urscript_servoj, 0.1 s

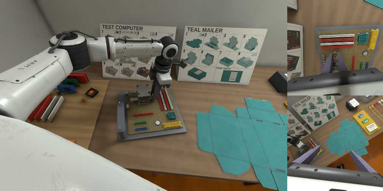R joints 120 56 -69 125 -72 107 -85, 369 -219 389, 42 3 -91, -34 -92 -19, 128. L joints 82 21 -93 71 84 -89 -2, 531 142 50, -6 10 -99, -80 -61 -1, 18. Torso joints 384. Base. Camera 140 31 529, 59 26 -77, 40 -92 0
servoj([2.0902, 0.9852, -1.2018, 2.1903, -1.2593, 1.8700, -1.4767]) # right
rq_move(0) # right
servoj([1.4340, 0.3653, -1.6175, 1.2444, 1.4613, -1.5570, -0.0306]) # left
rq_move(219) # left
set_torso([0.384])
set_base([0.000, 0.000, 0.0000])

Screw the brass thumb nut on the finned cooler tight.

servoj([2.0920, 0.9825, -1.2013, 2.1879, -1.2581, 1.8715, -1.4764]) # right
servoj([1.4408, 0.3694, -1.6269, 1.2464, 1.4730, -1.5514, -0.5250]) # left
rq_move(230) # left
set_base([0.000, 0.000, 0.0002])
